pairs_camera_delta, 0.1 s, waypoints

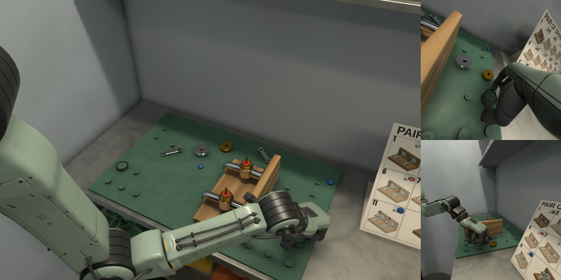R 231 255 925, 3 75 66, 81 -41 42, 19, tips 23 29 129, 23 82 131, 8 53 76, -13 50 68. Base. Camera 841, -3 -75 -66

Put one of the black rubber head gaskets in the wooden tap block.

position x=-11 y=-30 z=-26 grip=-14 thumb thumb_x=+0 thumb_y=+4 thumb_z=-1 index index_x=+1 index_y=-5 index_z=-1 middle middle_x=+0 middle_y=+2 middle_z=-1 ring ring_x=+0 ring_y=+2 ring_z=-1 | base forward=+0 left=+0 turn_left=+0.0
